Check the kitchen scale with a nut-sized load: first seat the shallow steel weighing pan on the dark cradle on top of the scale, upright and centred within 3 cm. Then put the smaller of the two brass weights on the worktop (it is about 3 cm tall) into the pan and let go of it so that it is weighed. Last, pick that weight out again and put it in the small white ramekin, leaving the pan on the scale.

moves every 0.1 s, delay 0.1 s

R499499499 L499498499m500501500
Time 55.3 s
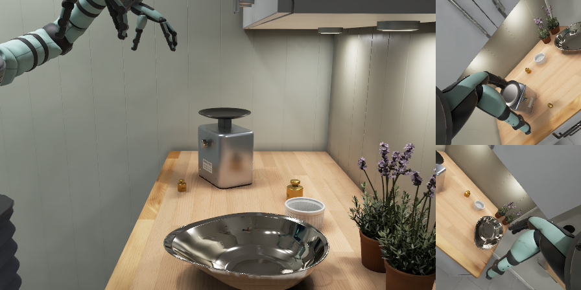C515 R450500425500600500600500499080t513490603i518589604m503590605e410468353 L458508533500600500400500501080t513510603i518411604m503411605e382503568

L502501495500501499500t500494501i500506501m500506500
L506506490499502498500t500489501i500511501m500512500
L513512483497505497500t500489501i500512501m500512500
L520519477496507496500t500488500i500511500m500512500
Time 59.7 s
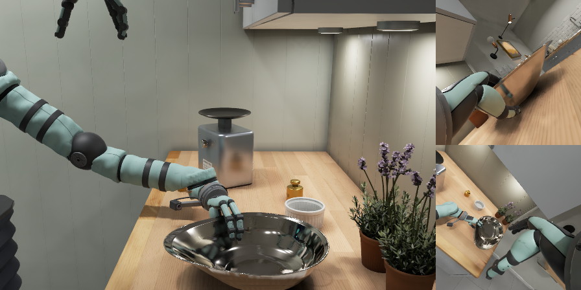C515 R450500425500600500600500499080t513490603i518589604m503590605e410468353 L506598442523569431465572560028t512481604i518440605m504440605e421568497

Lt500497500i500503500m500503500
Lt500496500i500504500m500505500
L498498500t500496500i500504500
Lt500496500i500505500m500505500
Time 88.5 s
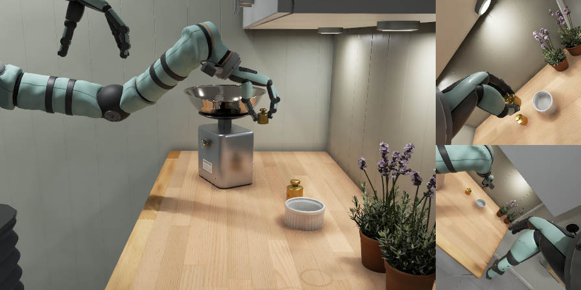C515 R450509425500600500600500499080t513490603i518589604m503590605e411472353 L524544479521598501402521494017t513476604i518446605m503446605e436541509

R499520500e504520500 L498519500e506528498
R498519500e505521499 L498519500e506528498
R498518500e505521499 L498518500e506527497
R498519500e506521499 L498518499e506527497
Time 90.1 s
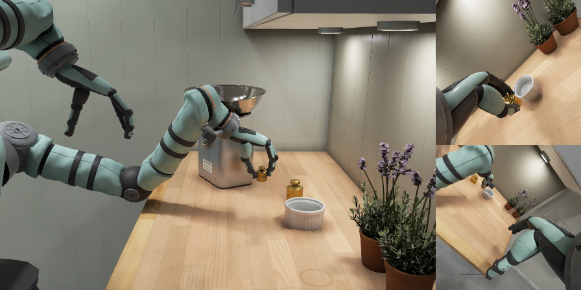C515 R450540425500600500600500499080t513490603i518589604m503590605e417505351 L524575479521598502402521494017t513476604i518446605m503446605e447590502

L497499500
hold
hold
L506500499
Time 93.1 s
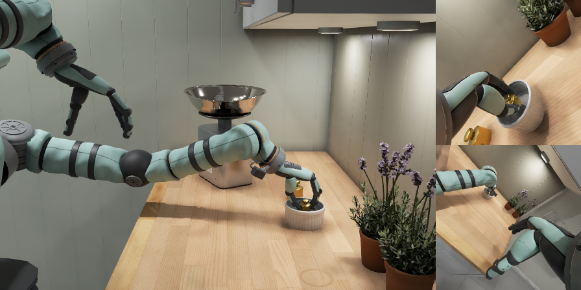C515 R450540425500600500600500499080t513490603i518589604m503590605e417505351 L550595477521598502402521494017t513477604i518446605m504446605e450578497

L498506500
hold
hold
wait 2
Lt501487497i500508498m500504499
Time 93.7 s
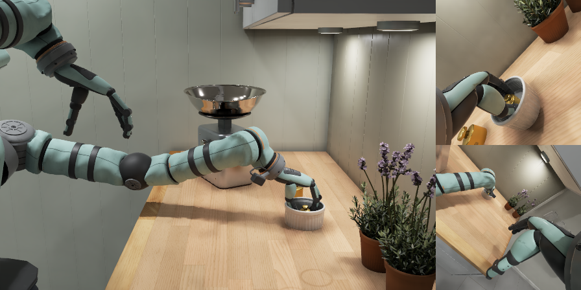C515 R450540425500600500600500499080t513490603i518589604m503590605e417505351 L550598477521598502402521494017t513477604i518446605m504446605e450580498

Lt500496499i500503499m500502499
Lt500501500i500499500m500499500
Lt500501500
Lt500501500i500498500m500498500
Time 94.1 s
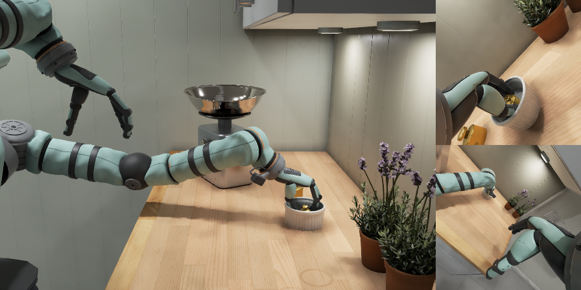C515 R450540425500600500600500499080t513490603i518589604m503590605e417505351 L550598477521598502402521494020t512479605i518445605m503445605e450580498

Lt500501500i500498500m500498500
hold
hold
L498497500i500499500
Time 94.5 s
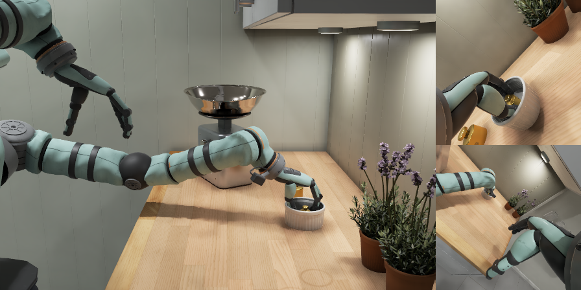C515 R450540425500600500600500499080t513490603i518589604m503590605e417505351 L550598477521598502402521494023t512479605i518443605m503443605e450580498

L498490500
L498480500m500499500
L498469500
L497461500
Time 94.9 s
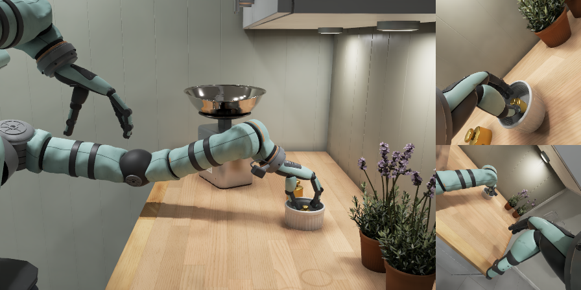C515 R450540425500600500600500499080t513490603i518589604m503590605e417505351 L550590477521598502402521494024t512480605i518443605m503443605e451576497

L493460500
L487463500t500499500
L478470500
L472477501
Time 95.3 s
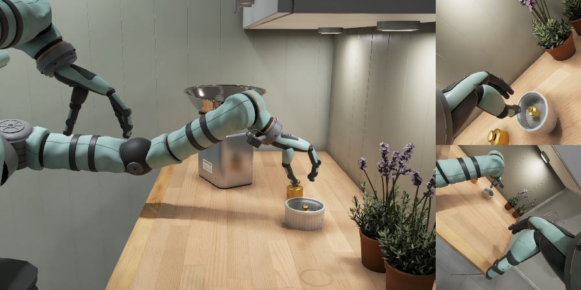C515 R450540425500600500600500499080t513490603i518589604m503590605e417505351 L546576476521598502402521494024t512479605i518442605m503442605e451571496

L475484501e498510508
L482489500
L490494500
L495498500
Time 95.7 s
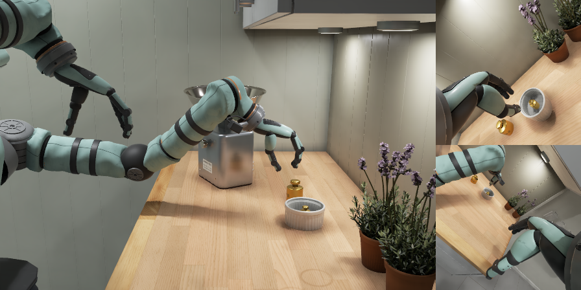C515 R450540425500600500600500499080t513490603i518589604m503590605e417505351 L537570477522598502403522494024t512479605i518442605m503442605e450575499

hold
hold
hold
hold
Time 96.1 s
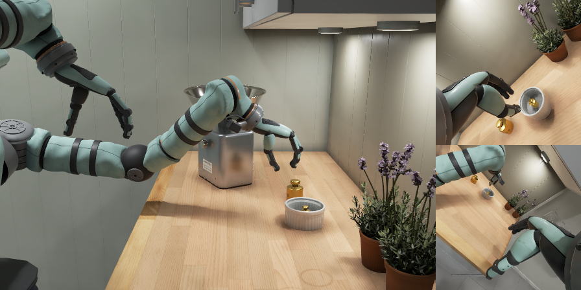C515 R450540425500600500600500499080t513490603i518589604m503590605e417505351 L537570477521598502402521494024t512479605i518442605m503442605e450576499

hold
hold
hold
hold
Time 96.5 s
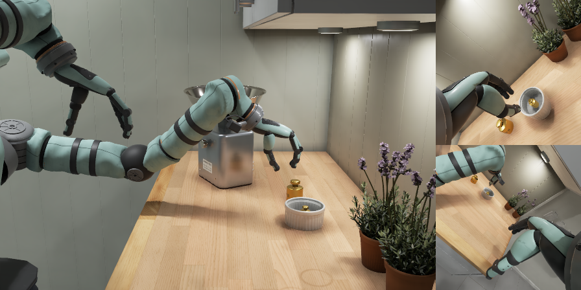C515 R450540425500600500600500499080t513490603i518589604m503590605e417505351 L537570477521598502402521494024t512479605i518442605m503442605e450576499

done
